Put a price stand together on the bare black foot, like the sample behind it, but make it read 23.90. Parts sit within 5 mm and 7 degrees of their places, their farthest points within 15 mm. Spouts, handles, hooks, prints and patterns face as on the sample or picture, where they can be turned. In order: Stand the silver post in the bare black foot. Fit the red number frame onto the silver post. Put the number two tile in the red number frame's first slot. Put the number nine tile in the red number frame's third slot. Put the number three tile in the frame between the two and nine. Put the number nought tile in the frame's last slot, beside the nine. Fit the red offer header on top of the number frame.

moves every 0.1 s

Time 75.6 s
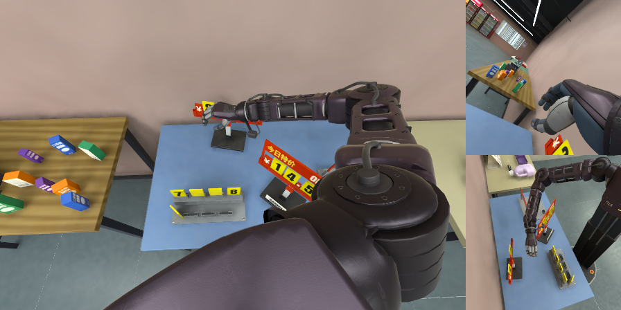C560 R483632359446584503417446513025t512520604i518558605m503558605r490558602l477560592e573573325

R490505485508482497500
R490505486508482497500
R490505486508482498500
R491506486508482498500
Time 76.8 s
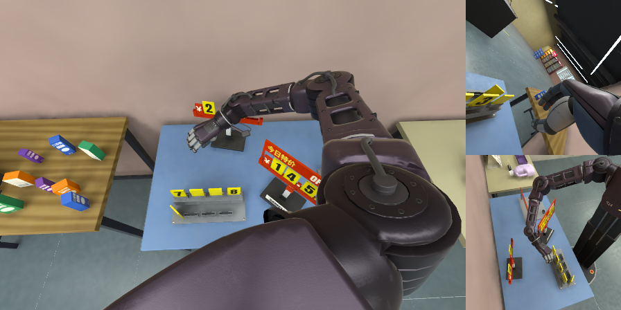C560 R474641342455589495433463435025t512520604i518558605m503558605r490558602l477560592e554573333

R491508485508483498500
R492509484508483498500
R492510484508482498500
R492511484508482497500
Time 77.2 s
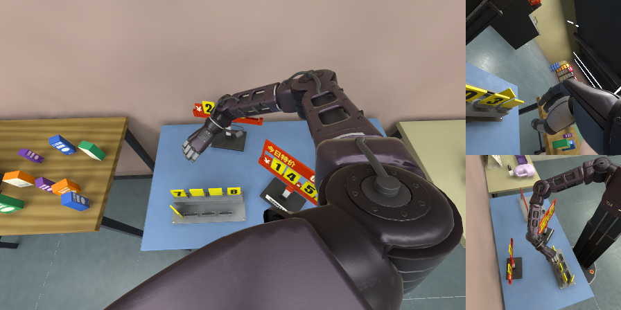C560 R471645336458591495451473417025t512520604i518558605m503558605r490558602l477560592e547573334

R492512483508482497500
R493513483508482498500
R492514483509483498500
R493515482509483498500
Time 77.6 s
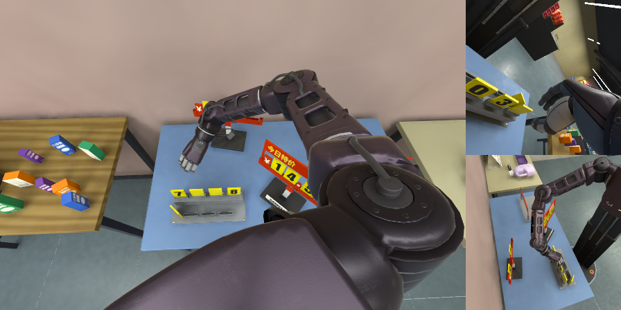C560 R468651330463593496472485405025t512520604i518558605m503558605r490558602l477560592e538574335

R493516481508482498500
R493519480508482497500
R493521479508483497500
R494521480507485498500
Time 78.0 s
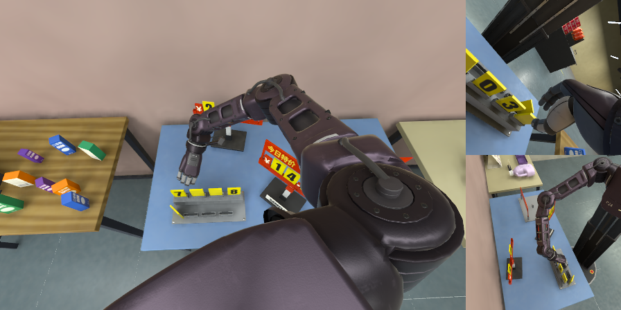C560 R466659322467594497497496400025t512520604i518558605m503558605r490558602l477560592e528576334

R495520481506488499500
R496516485
R498513489501498500500
R499507494
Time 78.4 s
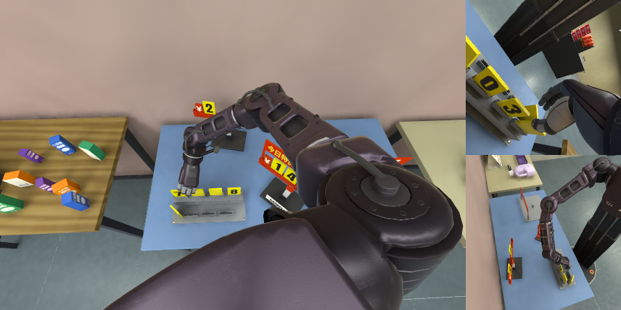C560 R464666317467594498505500400025t512520604i518558605m503558605r490558602l477560592e523580331

R499502497
hold
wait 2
R505509498
R511519497501501499500
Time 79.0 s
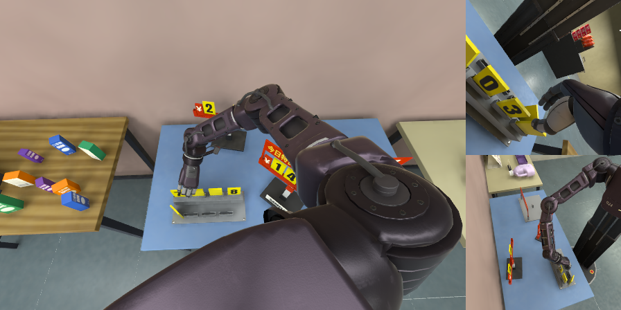C560 R465667317467594498505500400025t512520604i518558605m503558605r490558602l477560592e523581331

R511524497
R506522498
R502519498
R500515499
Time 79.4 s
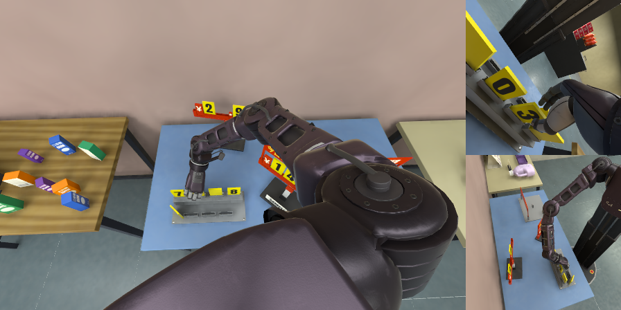C560 R468676316468595499504500400025t512520604i518558605m503558605r490558602l477560592e522587327

R500508499
hold
hold
hold
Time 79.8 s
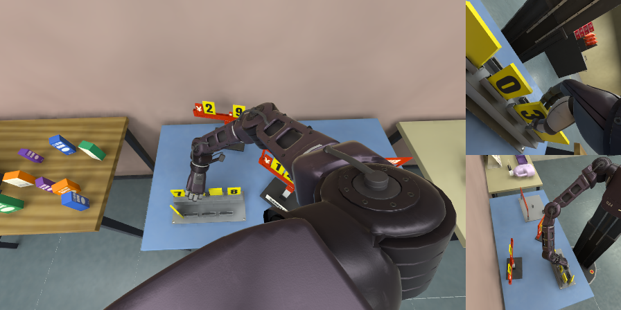C560 R468678316468595499504500400025t512520604i518558605m503558605r490558602l477560592e522589326

hold
Rt501512500i500492501m500491501
hold
Rt501510500i500492500m500490500
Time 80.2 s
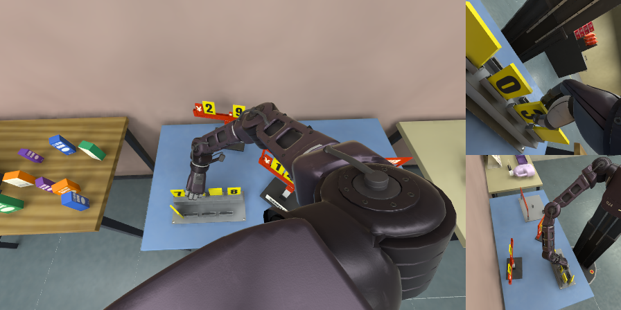C560 R468678316468595499504501400009t513530605i518552606m503550606r490558602l477560592e522589326

Ri500492499m500494499
Rt500502500i500495499
Rt500504499m500496498
Rt500506499i500497500m501495498
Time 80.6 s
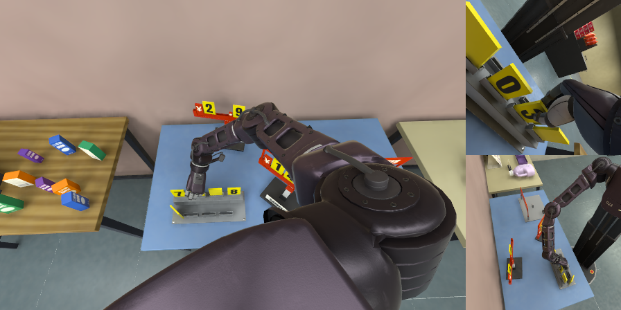C560 R468678316468595499504501400004t513531605i518547605m503547606r490558602l477560592e522589326

Rt499508497i500496499m501494497
Rt499509496i500495499m501493497
Rt499511495i499494498
Rt499513494m500493496
hold
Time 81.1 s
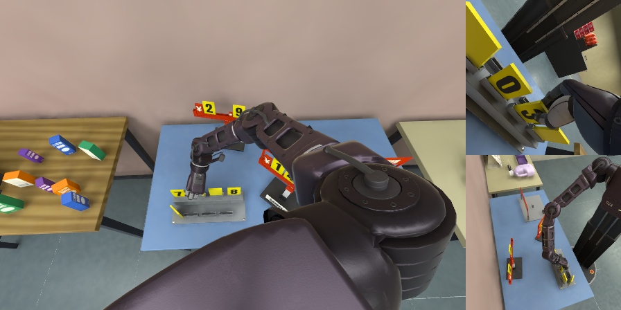C560 R468678316468595499504501400002t512531604i517546606m504545605r490558602l477560592e522589326

hold
R499482500500503500500
R499465501500506500500
R499463507500512500500
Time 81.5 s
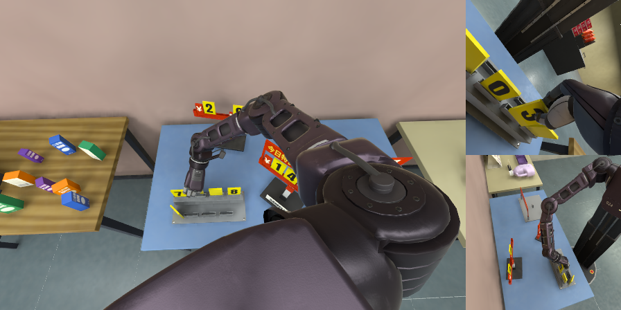C560 R468670317468595501498501400001t512532604i517546606m504545605r490558602l477560592e525584330

R499473512499517500500
R497483516499520500500
R496489518500520501500
R497494520500520501500
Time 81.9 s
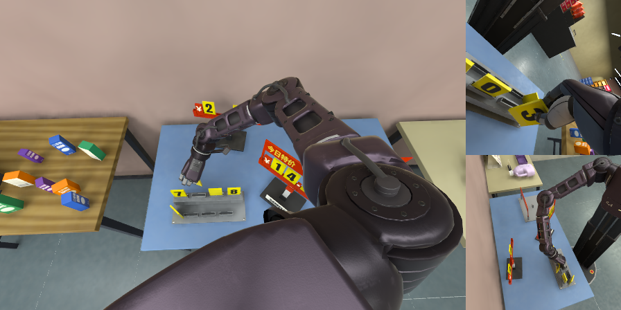C560 R467663324469595510471500404001t512532604i517546606m503545605r490558602l477560592e532578333

R497497519500520500500
R498498518500520500500
R498499517500520500500
R498499516500520500500
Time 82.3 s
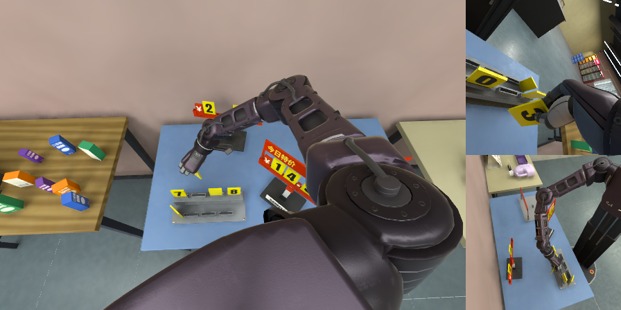C560 R466663332473595517445500416001t512532604i517546606m504545605r490558602l477560592e536577334

R498499515500520500500
R498498516501520501500
R499498515501520501500
R500498515500520500500
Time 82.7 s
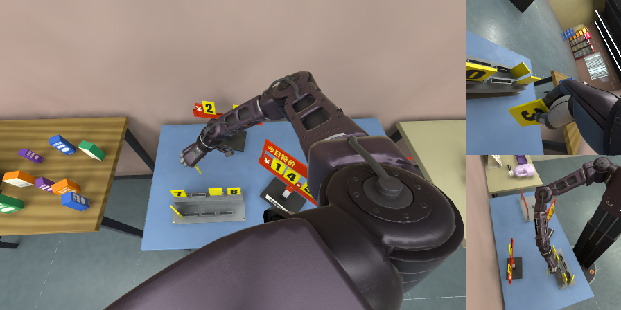C560 R466662339478594525424499435001t512532604i517546606m503545605r490558602l477560592e538575334

R500497514500520500500
R500497513500520500500
R501496514500519500500
R501496514500519500500
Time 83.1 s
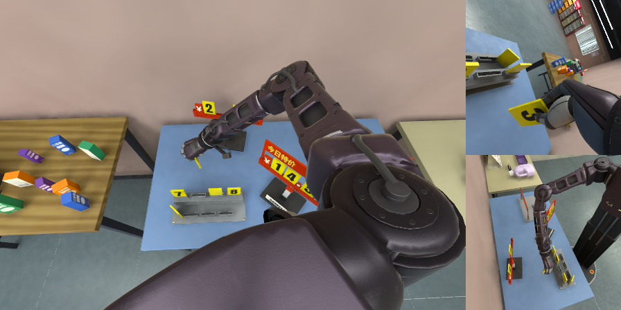C560 R467661346486595529409499459001t512532604i517546606m504545605r490558602l477560592e537570336

R502496514501520500500
R502496513501520500500
R502496512500520500500
R502496513500520500500e493492502
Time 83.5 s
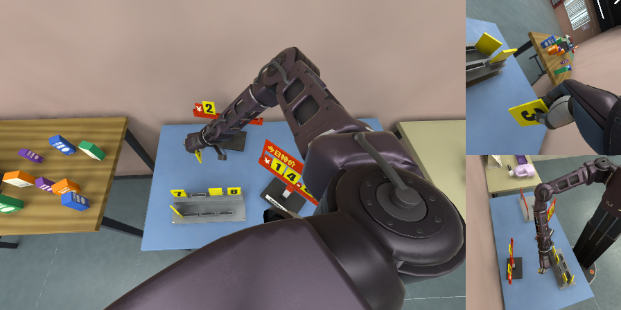C560 R468660352494595532401499487001t512532604i517546606m504545605r490558602l477560592e532564338

R502495513500520500500e497495501
R503495513500520500500e501498500
R504494512501520500500e502499500
R504495512500520500500e504502500
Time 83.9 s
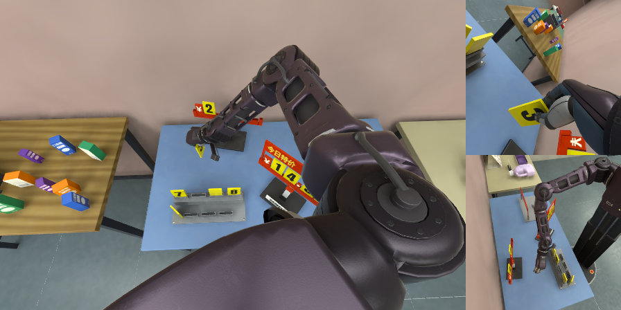C560 R470658358504594533401499515001t512532604i517546606m503545605r490558602l477560592e531563338

R503495512500520500500e506505499
R503494512500520500500e506505499
R504494512501520500500e507507498
R505494512501520500500e508510497
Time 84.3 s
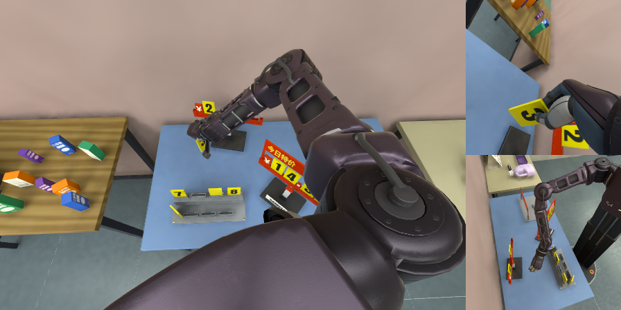C560 R472656363513595530410498543001t512532604i517546606m503545605r490558602l477560592e534565338

R505494513500520500500e506509497
R505493512500520500500e500504499
R505493512500520500500e496501500
R505492512501520501500e496500500
